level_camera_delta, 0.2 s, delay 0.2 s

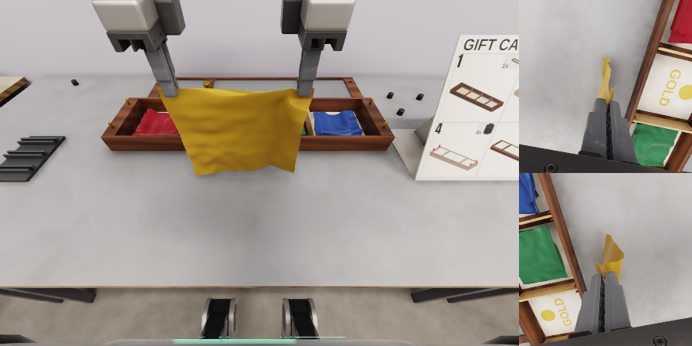R 73 172 313, 0 100 0, 0 0 -100, 2. L -144 174 312, 0 100 0, 0 0 100, 2. Base. Head 0 52. Camera 408, 0 79 62, 100 0 0

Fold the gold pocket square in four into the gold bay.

R501517473500500500502 L499516473500500500499 B500500500
